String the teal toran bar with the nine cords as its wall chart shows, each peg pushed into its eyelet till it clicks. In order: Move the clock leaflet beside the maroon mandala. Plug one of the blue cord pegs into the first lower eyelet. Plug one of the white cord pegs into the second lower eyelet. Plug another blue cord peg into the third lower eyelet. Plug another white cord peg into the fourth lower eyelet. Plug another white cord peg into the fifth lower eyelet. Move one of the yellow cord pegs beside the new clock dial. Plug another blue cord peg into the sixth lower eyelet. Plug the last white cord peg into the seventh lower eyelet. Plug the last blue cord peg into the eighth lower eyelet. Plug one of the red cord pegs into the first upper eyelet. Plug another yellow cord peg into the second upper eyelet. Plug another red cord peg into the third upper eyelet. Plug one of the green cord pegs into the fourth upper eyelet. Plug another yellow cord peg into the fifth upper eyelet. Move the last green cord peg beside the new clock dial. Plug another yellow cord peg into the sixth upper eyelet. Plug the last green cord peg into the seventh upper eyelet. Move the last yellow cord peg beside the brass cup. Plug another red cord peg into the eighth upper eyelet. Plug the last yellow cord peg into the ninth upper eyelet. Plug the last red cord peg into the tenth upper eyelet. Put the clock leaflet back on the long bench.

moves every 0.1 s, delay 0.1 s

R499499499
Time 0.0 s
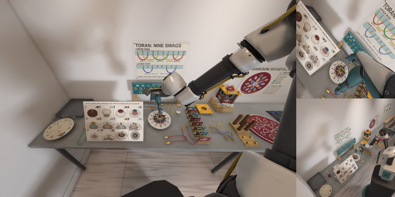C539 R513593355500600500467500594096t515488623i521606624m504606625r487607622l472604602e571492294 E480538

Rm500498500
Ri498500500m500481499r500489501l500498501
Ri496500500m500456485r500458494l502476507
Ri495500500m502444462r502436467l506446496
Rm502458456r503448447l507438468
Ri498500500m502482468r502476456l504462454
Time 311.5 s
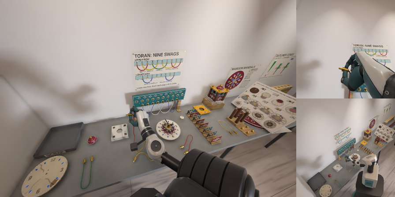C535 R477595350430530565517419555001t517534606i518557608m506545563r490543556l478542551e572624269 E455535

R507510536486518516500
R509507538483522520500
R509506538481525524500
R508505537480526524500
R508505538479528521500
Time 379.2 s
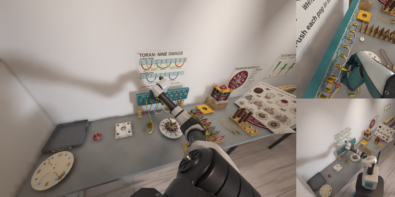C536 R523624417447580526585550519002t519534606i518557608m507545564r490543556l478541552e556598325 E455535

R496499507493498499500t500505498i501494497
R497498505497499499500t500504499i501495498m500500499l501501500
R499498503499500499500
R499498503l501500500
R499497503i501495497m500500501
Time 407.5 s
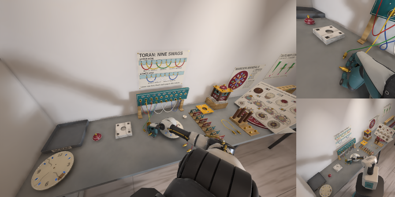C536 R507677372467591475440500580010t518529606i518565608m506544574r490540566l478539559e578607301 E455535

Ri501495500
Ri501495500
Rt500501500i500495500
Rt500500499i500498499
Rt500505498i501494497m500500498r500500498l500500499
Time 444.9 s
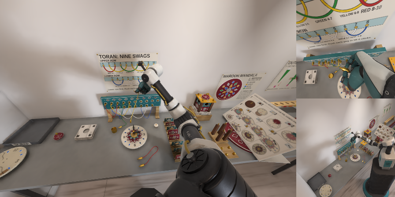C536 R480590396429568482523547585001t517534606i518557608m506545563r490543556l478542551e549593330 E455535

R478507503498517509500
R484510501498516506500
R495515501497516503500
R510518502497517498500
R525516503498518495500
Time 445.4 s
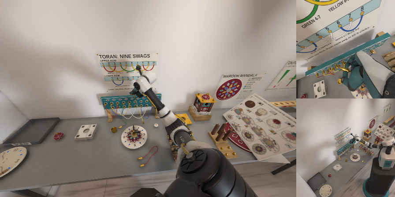C536 R474596399420560500541554574001t517534606i518557608m506545563r490543556l478542551e539602327 E455535

R538513504499520492500
R548509505501524491500
R553507506502527490500t502505498i502493496m500501500
R555506507503528491500t502506497i502492495
R555508508504529491500t502507497i502491495
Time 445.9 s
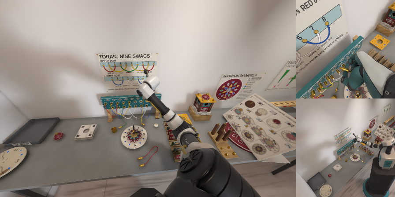C536 R494602403434570528572546552002t517534606i519557608m506545563r490543556l478542551e547604323 E455535

R555511508505529492500t501506497i501492495
R553513507505528492500t501505498i501493496
R552514507506526493500t501504498
R545512506506523494500t501503499i501495497
R536510505505519496500
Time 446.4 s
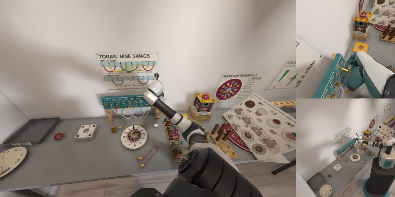C536 R521609408463573558593533518002t518534606i519557608m506545563r490543556l478542551e559603320 E455535

R524506502503513497500
R511502501502506498500
R503499499m500499501r500500501
R499499499l501500501
hold
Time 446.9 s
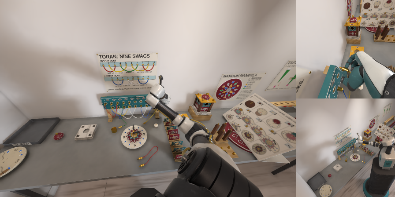C536 R530611409475571566595530505002t518534606i519557608m506545563r490543556l478542551e562603318 E455535

hold
hold
R500499499
R500499500
R500499500
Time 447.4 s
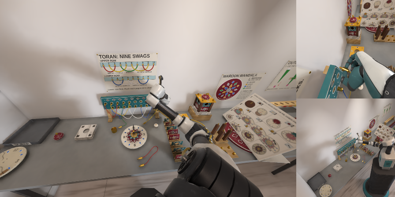C536 R530612409475571566595530505002t518534606i519557608m506544564r490543557l478542552e562603318 E455535

hold
hold
hold
hold
R499501497500502501500
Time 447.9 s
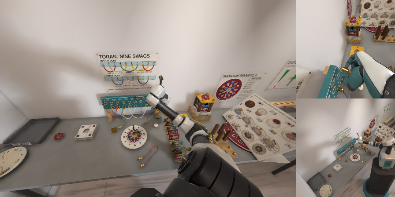C536 R530612409474571566595530505002t518534606i519557608m506544564r490543557l478542552e562603318 E455535

R498503496500503502500
R489505493498501504500
R478505491496498506500
R463507488494496509500
R452509487493494512500
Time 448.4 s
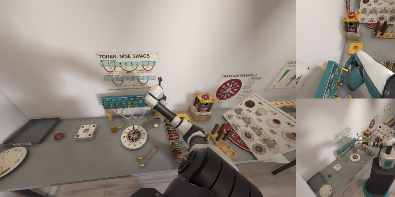C536 R525614407470571563593536503002t518534606i519557608m506544564r490543557l478542552e559605318 E455535

R443511487491493514500
R439511487490492515500
R437511487490493514500
R438511487490493513500
R443510487491493512500
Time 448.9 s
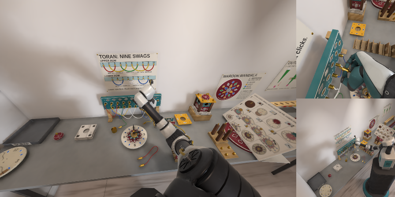C536 R497620401448570548582556506002t518534606i519557608m506544564r490543557l478542552e539613317 E455535

R452507489492494510500
R465505494494495508500
R475502499496497505500
R485501507498498503500
R491500512
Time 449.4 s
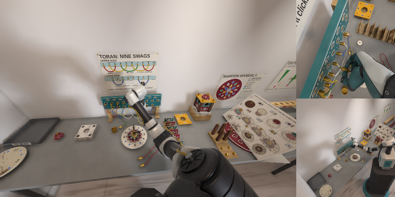C536 R478624399435567536574567506002t518534606i519557608m506544564r490543557l478542552e523614317 E455535

R496498511
R499498505500500500500
hold
hold
hold
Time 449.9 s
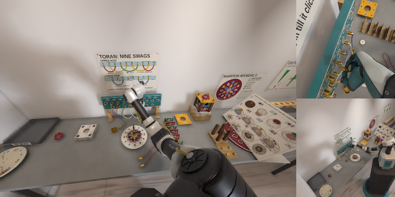C536 R476624402435567535573568506002t518534606i519557608m506544564r490543557l478542552e520612319 E455535

hold
hold
R501498498
hold
hold
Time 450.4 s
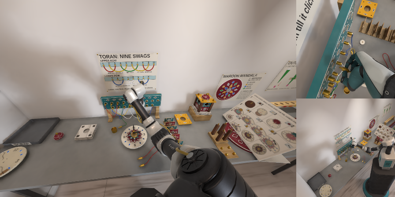C536 R476624402435567536573568506002t518534606i519557608m506544564r490543557l478542552e520612319 E455535

hold
hold
hold
hold
hold
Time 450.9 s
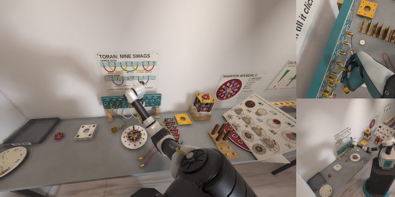C536 R476624402435567536573568506002t518534606i519557608m506544564r490543557l478542552e520612319 E455535

hold
hold
hold
R499498503499499500500
R498498507498498500500
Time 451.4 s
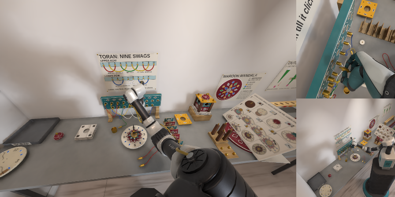C536 R476624402435567536573568506002t518534606i519557608m506544564r490543557l478542552e520612319 E455535

R498497510498498500500
R499498509
R500498507
R500498505
R499497504
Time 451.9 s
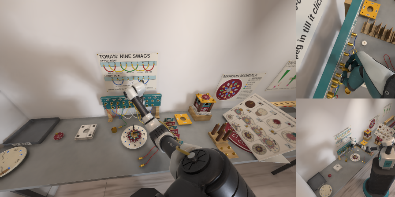C536 R476624406434568532573568506002t518534606i519557608m506544564r490543557l478542552e518609321 E455535

R499498504
R499498503
R500498503
R500498501
hold
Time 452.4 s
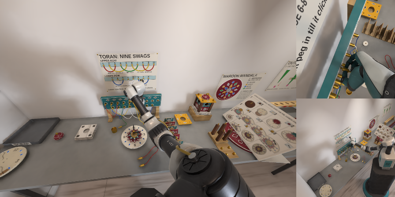C536 R476624409434568533573568506002t518534606i519557608m506544564r490543557l478542552e517607323 E455535

Rt502504498i501494497
Rt502505498i501493497r500500499l500500499
Rt502506497i501492496m500501499
R499498500t501508497i501491495
R499498501t502509496i502490494
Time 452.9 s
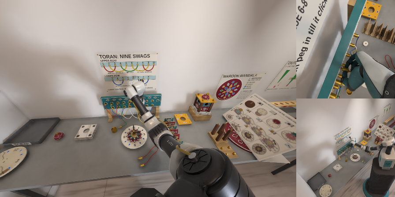C536 R476624409434568533573568506002t518534606i519557608m506545563r490543556l478542551e516607323 E455535

R499498502
hold
hold
hold
hold
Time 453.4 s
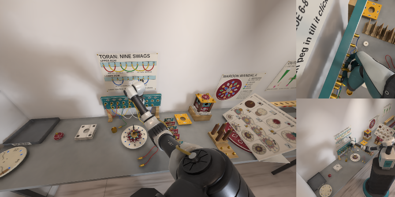C536 R475624410434568533573568506002t518534606i521557608m506545563r490543556l478542551e516607323 E455535

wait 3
R500497499t501505498i500493496
R500498498t500501500i500499500
R500498497t500498500i500502500
R500498496t500496502i500503500
R500498491t500497501
R500498485t500498500
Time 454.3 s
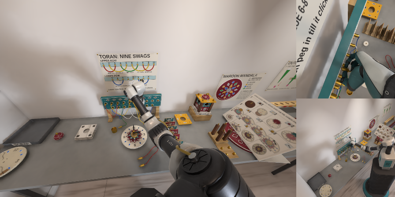C536 R476624409434568533573568506005t518532606i520559609m506545563r490543556l478542551e516607323 E455535

R500499482t500502499
R499500483t500502499i500502500m500499502r500499501l500499501
R499500489i499502500m500499505r500499504
Rm500500506l501498505
Ri498500499m500500506r500497504l501499504
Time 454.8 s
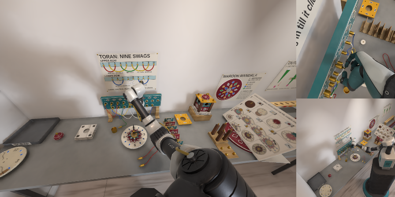C536 R475625403434568533573568506006t518532606i520562609m506545565r490542557l478541551e519611320 E455535

Rm500500505r500499505
Rm500499505r500499505l500500502
Rt499505500i500495500m500499504r500500505l500499504
R500498499r500500503
Ri500495500
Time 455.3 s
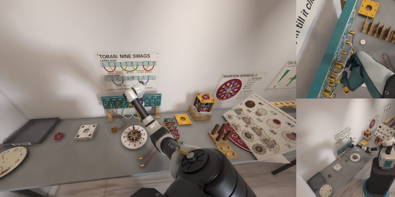C536 R475625403434568533573568506004t518533606i518561608m506544573r490540565l478539557e519611319 E455535

Ri500495500
Ri500495500
Rt500496500i500495500
Ri501495499
Ri501495498
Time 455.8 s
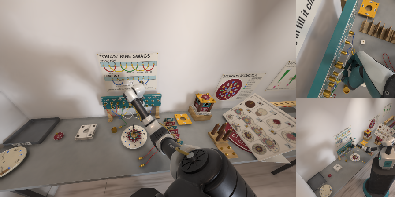C536 R475625403434568533573568506000t517537606i519553608m507543574r490540566l478539559e519611320 E455535

Rt501500500i500499499
R500498499t501504499i501498499m500500499r500500499
R500498501t501509497i501495497m500500497r500500497l501501498
R500497504t501512494i502490494l501501497
R499496507t501512494i502490493m500500497r500500497
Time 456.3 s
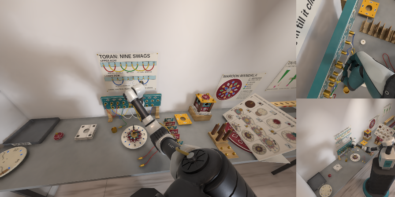C536 R475625403434568533573568506000t518537605i520549607m507543573r490540565l478539559e518611320 E455535

R499496509500500500500m500500497r500500497l501500498
R499497509m500500497r500500497l500500498
R499498508m500500497r500500497l500500498
Rm500500497r500500497l500500498
Rm500500497r500501497l500501498
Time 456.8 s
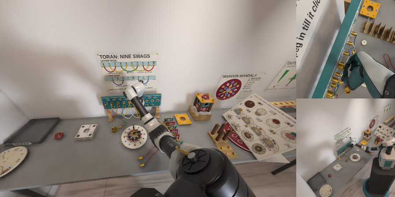C535 R475624407434568532573568506000t518538605i520548606m507544568r490540561l479540555e517608322 E455535

R500497503m500500497l500501498
Rm500500497r500501498l500501498
Rm500501498r500501498
Rm500501498l500501499
Rr499501499l500501499
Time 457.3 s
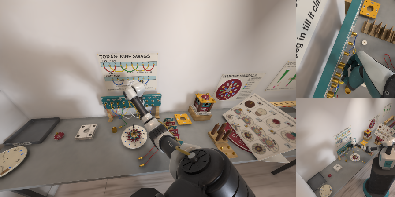C535 R475625407434568532573568506000t518538605i520549606m507544564r490541557l478541552e517608322 E455535

Rr499501499
Rr499502499
hold
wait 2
R500498500t501509495i502492494m500500501r500500501l500500501
R500498498500500500500t500501500i500502499m500499505l501498502
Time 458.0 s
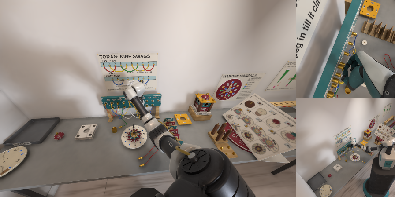C535 R475625407434568532573568506000t518538605i520549606m507545563r489543556l478542551e517608322 E455535

R500498497t500494500i498513501m499499510r500498505l501499505
R501497496t500490502i498514501m499500507r501497508l501498504
R505493492500499500500i498517502m500500503l500499503
R509489486501496499500t500494501i499509501m500500502r500499505l500500502
R507491481502491498500i500504500m500500502l500500502
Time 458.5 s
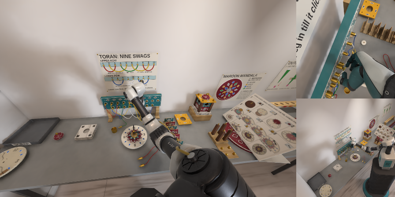C536 R476624404434568532573568506010t518529607i518565608m506544571r490540564l478540556e518609321 E455535

R500498478503485497500i500499500m500500503
R491507477505479495500r500500501l500500502
R486513477506474494500
R483516477507472494500
R483515479507472495500
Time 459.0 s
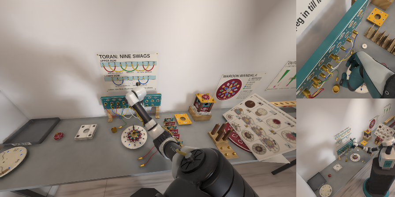C536 R474626394431571516572562533012t518528607i518566608m506544574r490540566l478540559e523615316 E455535

R484515480508473496500l501499501
R485516482508473496500
R485517484508473496500
R484517486509473497500
R484518488509472497500
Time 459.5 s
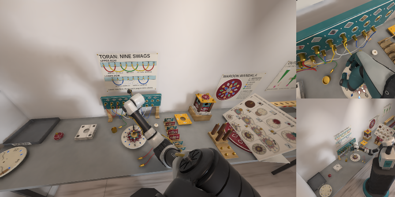C536 R466635386435575495553550569012t518528607i518566608m506544574r490540566l479539560e523621309 E455535

R484518489510472498500
R484518491510473498500
R484518491511473498500
R484518493512473498500
R484518494512473498500
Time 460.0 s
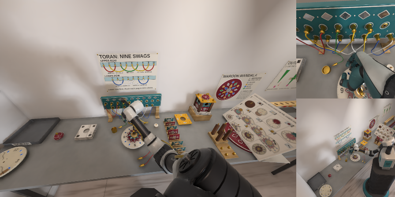C536 R459644381444580479517535592012t518528607i518566608m506544574r490540566l479539560e523624303 E455535

R484518495513474498500
R485518496514474498500
R484519497515474499500
R484518499515475499500
R485518502514477499500
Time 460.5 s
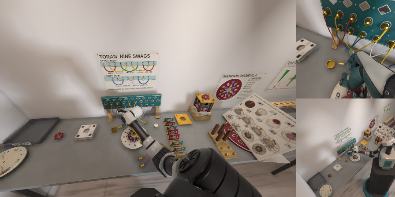C536 R452654380457587476476514596012t518528607i518566608m506544574r490540566l479539560e521626300 E455535

R487516506513481499500
R490516512509487499500
R493516517506493500500
R496514520503497500500
R498511517
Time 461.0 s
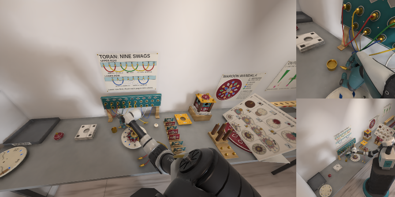C536 R447663385464591480454501589012t518528607i518566608m506544574r490540566l479539560e517624303 E455535

R499504511
hold
R500498499
hold
hold
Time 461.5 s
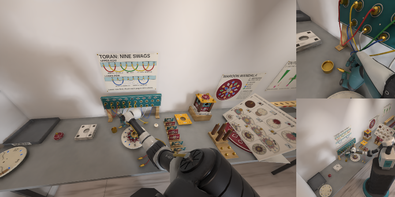C536 R447665389464591481453500588012t518528607i518566608m506544574r490540566l479539560e514621306 E455535

hold
hold
hold
hold
hold
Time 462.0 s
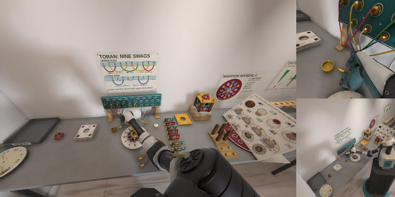C536 R447666389464591481453500589012t518528607i518566608m506544574r490540566l479539560e514621306 E455535

hold
R497505501500499500500
R494512502
R492516503500498500500
R493515502
R495513501501499500500
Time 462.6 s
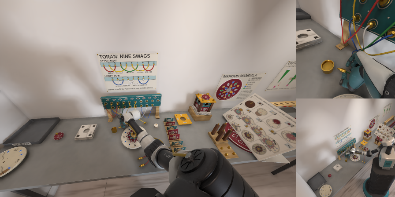C536 R445671390464591480452501588012t518528607i518566608m506544574r490540566l479539560e511620308 E455535

R497511499
R498509498
R498507498
R498506498
R499503498
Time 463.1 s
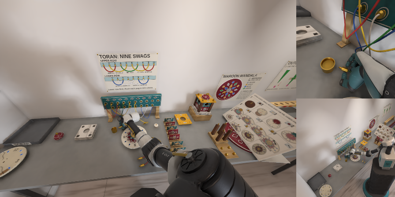C536 R443676391464591480451500587012t518528607i518566608m506544574r490540566l479539560e508618308 E455535

R500501498
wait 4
Rt499500500
Rt499505500i500495500
Rt500505500
Ri501495500
Ri501495500
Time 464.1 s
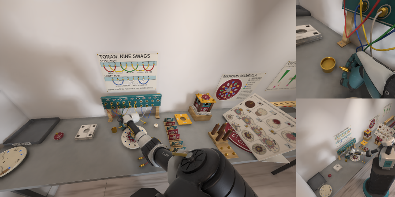C536 R443677391464591480451500587007t517531606i518562608m506544574r490540566l479539560e508618309 E455535

Ri501495500
Rt499502500i500495500
Rt500499499i500499499
Rt500503498i500496497m500500498r500500498l500500498
Rt501507496i502493495m500500497r500500497
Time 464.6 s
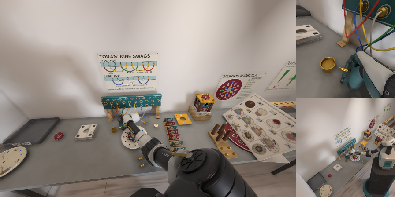C536 R443677391464591480452500587003t518533607i518558608m506544574r490540566l479539560e508618309 E455535

Rt501505498i501495498m500500497l501500497
Rt500503499i500497499m500500497r500500497
R502494495m500500497r500500497l501501497
R505490491m500500497r500500497
R508487488i501496498m500500497r500500497l500500498
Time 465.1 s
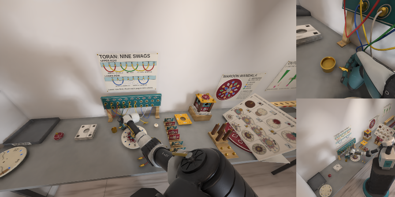C536 R443677390464591480451500587002t518534606i518558608m506544570r490540562l479539556e508618308 E455535

R508485487m500500497r500500497l500500498
R508485486
R507485485t500503499i501495498m500500497r500501498l500501498
R506486483
R504486481
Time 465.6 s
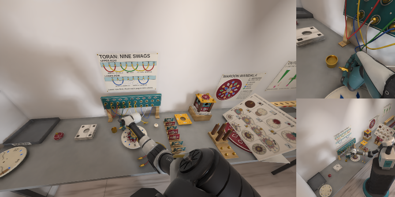C536 R447671384464591481452500588001t518534606i519558608m507544565r490540558l479540553e515624303 E455535

R504485479499500500500t500504498i501494497m500501499r500501499l500501499
R503481481498502500500i500495498
R501476488495507501500r499501499
R499472496491512503500r499502499
R499468503487518505500
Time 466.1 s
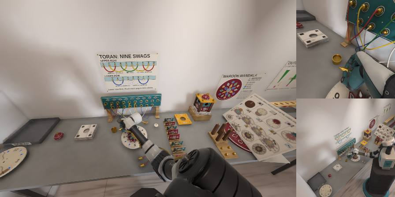C536 R448664377463591480455502589002t518534606i518557608m507545563r490541557l478541551e520628297 E455535

R503466507484523505500
R508467508484526505500
R512470506484526505500
R516475504485525505500
R518477503486525505500i501495497
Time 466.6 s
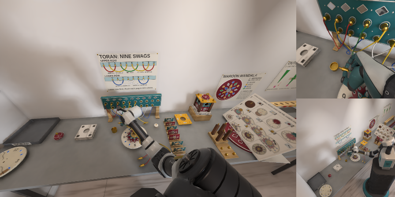C536 R450649379447581475488522597002t518534606i518557608m507545563r490543556l478542551e521626300 E455535

R520480503487525504500
R521481505487525503500
R523482506487526503500
R524482507487526503500
R525484508488526503500
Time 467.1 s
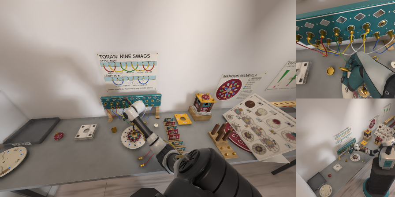C536 R459640382433572484525543587002t518534606i518557608m507545563r490543556l478542551e527624304 E455535

R525484509489526503500
R526484511489527503500t500503499
R526484511489528503500
R527484512490528503500
R527484512491528503500
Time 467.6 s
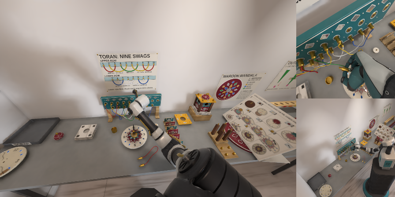C536 R471633387426567502555559559002t517534606i518557608m507545563r490543556l478542551e534620309 E455535

R527484513491528503500
R526484514491528503500
R524485515492526503500
R521487516494523503500
R514490518496516502500
